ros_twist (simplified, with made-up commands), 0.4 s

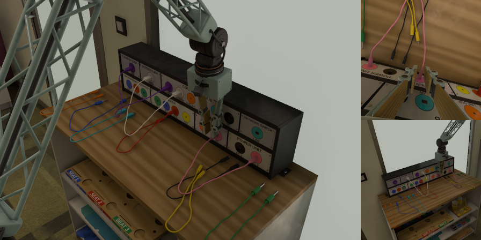R 111 -766 109, 1 -10 -99, 99 12 0, 21. Base. Camera -547 -4 817, 61 -57 -56, -69 -73 0

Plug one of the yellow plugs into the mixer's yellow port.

twist: {linear: {x: -0.067, y: 0.173, z: -0.035}, angular: {x: 0.06, y: 0.03, z: 0.56}}
gripper: {position: 0.018}
cmd_vel: {linear: {x: 0.000, y: 0.000}, angular: {z: 0.000}}
